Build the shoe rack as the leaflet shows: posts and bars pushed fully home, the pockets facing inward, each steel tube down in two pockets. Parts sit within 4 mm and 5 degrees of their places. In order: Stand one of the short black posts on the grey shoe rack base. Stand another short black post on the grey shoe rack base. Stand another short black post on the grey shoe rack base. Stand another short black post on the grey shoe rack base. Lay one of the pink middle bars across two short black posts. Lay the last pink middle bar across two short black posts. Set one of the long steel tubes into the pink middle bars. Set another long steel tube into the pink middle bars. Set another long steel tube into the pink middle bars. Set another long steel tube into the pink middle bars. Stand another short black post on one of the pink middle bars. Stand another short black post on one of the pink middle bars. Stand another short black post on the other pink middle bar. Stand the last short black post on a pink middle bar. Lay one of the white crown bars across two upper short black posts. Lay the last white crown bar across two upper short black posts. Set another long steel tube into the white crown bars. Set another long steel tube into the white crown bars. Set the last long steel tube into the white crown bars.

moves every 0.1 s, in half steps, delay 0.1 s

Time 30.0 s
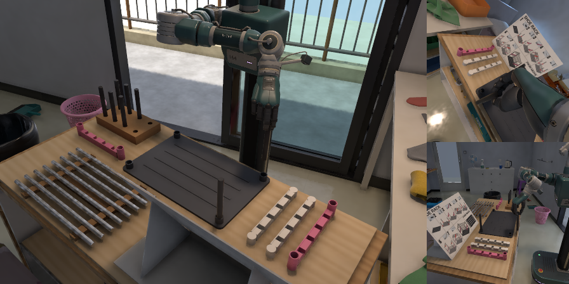C535 R542641471500600500486500401009t515534624i524557626m506560626r491540563l479539557e470591532

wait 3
R500500482
R497502461
R496504449
R496504449
R497504455
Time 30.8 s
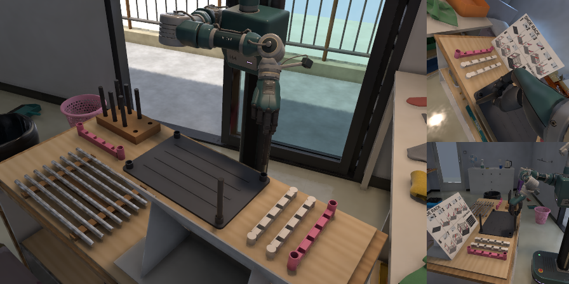C535 R541641465500600501485501401009t515534624i524557626m506560626r491540563l479539557e472592531

R496506464
R498510481
R500512496
R499512503
R500514504
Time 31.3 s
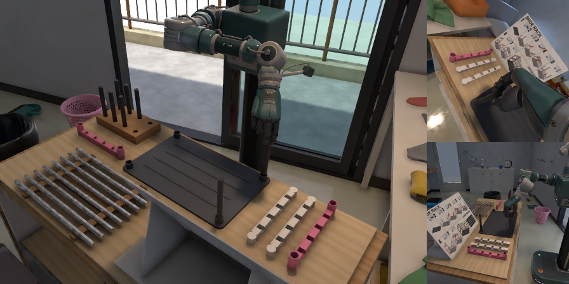C535 R540644457499600501486501401009t515534624i524557626m506560626r491540563l479539557e475595529

R502520508
R503524512
R502520510
R501512506
R499506503
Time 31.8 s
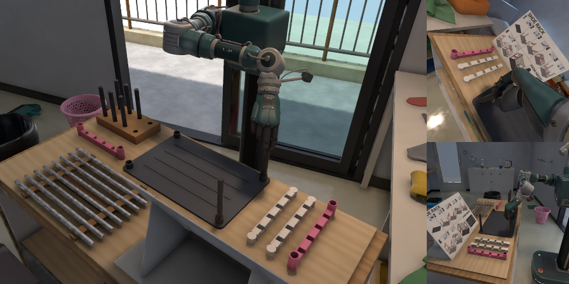C535 R541649459499600500486500401009t515534624i524557626m506560626r491540563l479539557e474598529

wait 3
Rt500502500
Rt500501500i500500501m500499500
Rt500499500i500501500m500501500
Rt500498500i500502500m500502500
Rt500498500i500503499m500503500
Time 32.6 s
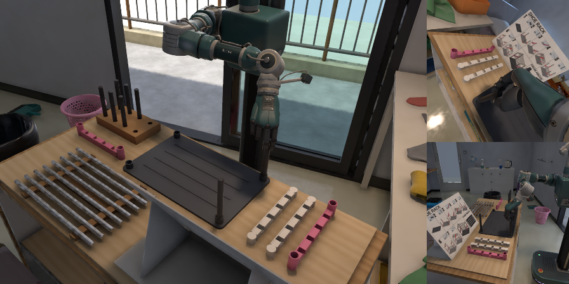C535 R540649459499600500486500401010t515533625i524558627m506560625r491540563l479539557e474598529

Rt500497500i500504500m500504500
Rt500492500i500510500m500508500r500500501l500500501
Rt500489500i500513500m500511500r500500502l500500502
Rt500492500i500510499m500508500
Rr500500502l500500502
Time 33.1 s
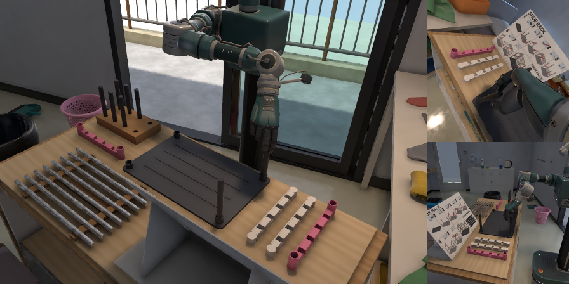C535 R540649459499600500486500401029t515525625i524568626m506569625r491540564l479539558e474598529

hold
hold
R501486502
R501464502e502476504
R497448504
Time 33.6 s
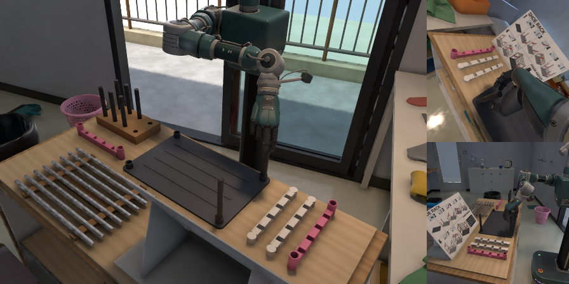C535 R540648459500600500486500401037t515521625i524573625m506573625r491540566l479539559e474598529

R487446506500502500500
R465454514500504500500i500499500
R434462524500506500500
R408472534500508500500
R396480542500508500500e411488546
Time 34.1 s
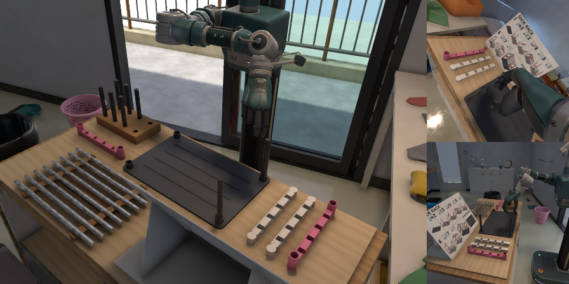C535 R531636462500600500482500402037t515521625i524573625m506573625r491540566l479539559e468591532

R396488547500506500500e410492553
R398492550500506500500e411498559
R399498554501506502500e415504564
R400500556501506502500e419506569
R403504557501506502500e424508573
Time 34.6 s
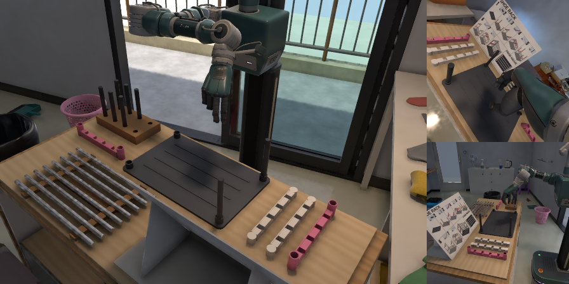C535 R505634474499600499477499403037t515521625i524572625m506573625r491540566l479539559e445590546

R403504557502506499500e425510581
R404508558502506499500e432514585
R405508560e437516591
R406508559501504502500e446516592
R406508559501506502500e450520596
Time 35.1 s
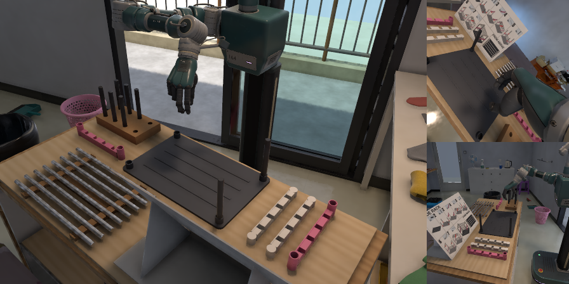C535 R479636489500600500472500404037t515521625i524572625m506573625r491540566l479539559e427593568

R405508558500506500500e458520599
R405508558500506500500e463516606
R405506556500506500500
R405506556501506502500
R404506554501506502500
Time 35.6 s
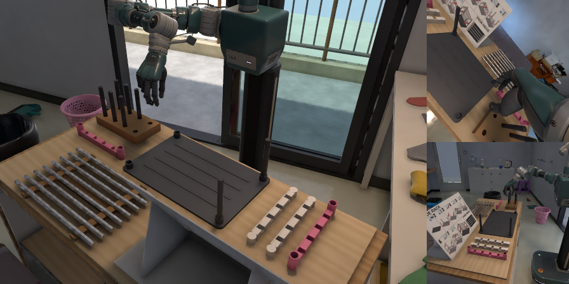C535 R454638504500600499467499406037t515521625i524572625m506573625r491540566l479539559e417597594

R404504554500506500500
R403502552500506500500
R405502551
R419502544501504502500
R441502534500504500500e507506552
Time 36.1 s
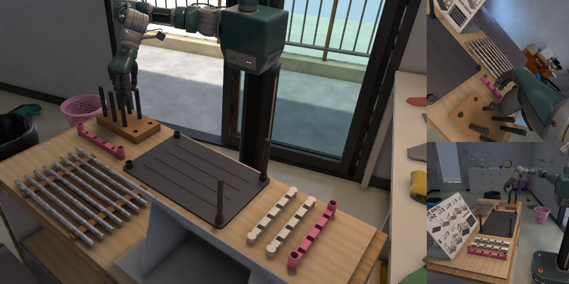C535 R429639518500600500463500407037t515521625i524572625m506573625r491540566l479539559e415603618

R465502521500504500500e505500531
R481500511
R492500506
hold
hold
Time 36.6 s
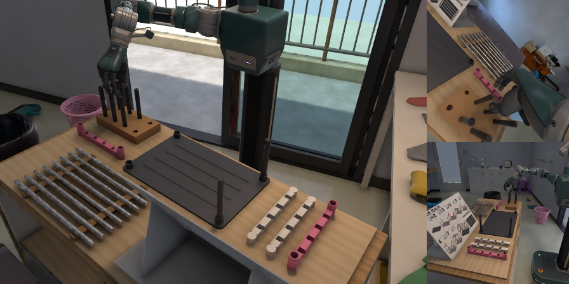C535 R422640522500600500461500408037t515521625i524572625m506573625r491540566l479539559e416603625

hold
hold
hold
R506498499
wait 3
R506512499t500504500i500497500m500497500
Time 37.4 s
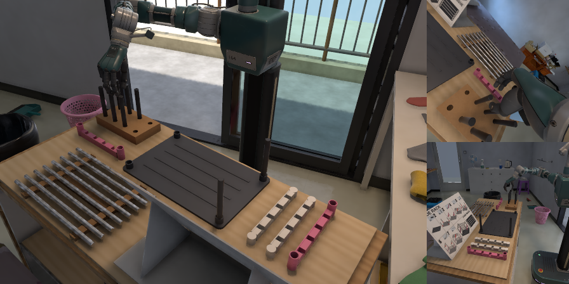C535 R422639522500600500461500408037t515521625i524572625m506573625r491540566l479539559e416603625

R509526500t500506500i500495500m500495500
R507540501t500506500m500495500
R504542503t500506500i500495500m500495500
R503536501t500506500i500495500m500495500
R503524501t500505500i500495500m500495500
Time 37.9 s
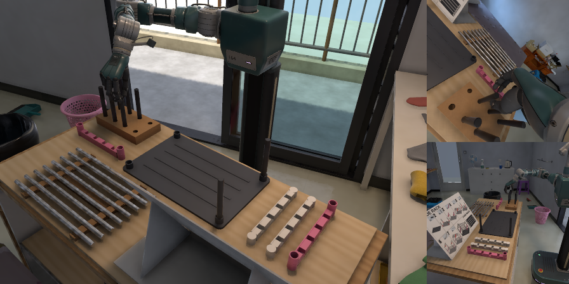C535 R423647522500600500461500408022t515529625i524566625m506566625r491540566l479539559e416606626

R504512500t500506500i500495500m500495500
Rt500506500i500495500m500495500
Rt500506500i499495500m500495500
R502500499t500501499i499495500m500499499
Ri500495500m500500499
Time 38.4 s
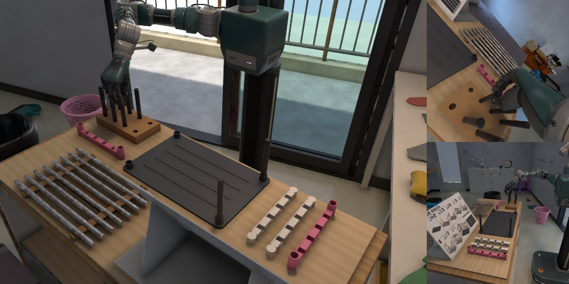C535 R423650522500600500461500408010t515535625i524558626m506561626r491540566l479539559e416607626

Rt500506498i500499499m500497498
Rt501508498m500496499r499500498l500500499
R503496501t501507499l500500498
R503478501r500500498
R504460500t500505499i499498500r500501498l501500498
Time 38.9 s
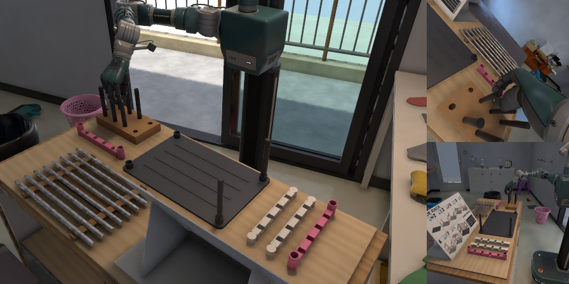C535 R423650522500600500461500408009t515536625i524558625m506561626r490540564l478540558e416607626

R505450496
R505450487
R510454460e495476456
R519456432
R532462408
